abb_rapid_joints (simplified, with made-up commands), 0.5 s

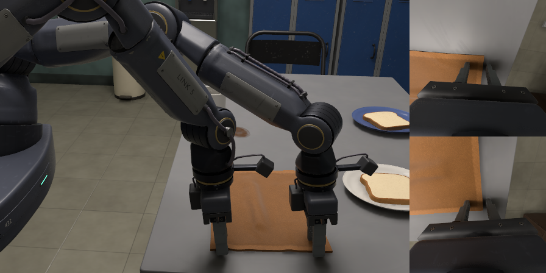R joints -28 67 -5 85 -29 34 45, 511 24 17, 12 1 -99, 7 -100 0, 38. L joints -13 85 -1 34 -23 62 27, 680 36 16, 10 1 -100, 7 -100 0, 38. Torso joints 487. Camera 531 -668 532, -7 91 -41, 100 8 1
T_ROB_R: MoveAbsJ [-27.6,66.8,-5.5,84.6,-28.7,33.8,44.9], v10, fine, tool0;
T_ROB_R: g_MoveTo 37.6;
T_ROB_L: MoveAbsJ [-13.0,84.9,-1.2,34.1,-22.8,61.8,26.7], v10, fine, tool0;
T_ROB_L: g_MoveTo 37.5;
Set_torso [486.8];

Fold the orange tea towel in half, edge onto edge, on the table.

T_ROB_R: MoveAbsJ [-27.5,67.6,-5.6,84.3,-28.8,33.3,45.0], v10, fine, tool0;
T_ROB_R: g_MoveTo 0.0;
T_ROB_L: MoveAbsJ [-12.8,85.7,-1.2,33.1,-22.8,61.8,26.6], v10, fine, tool0;
T_ROB_L: g_MoveTo 0.0;
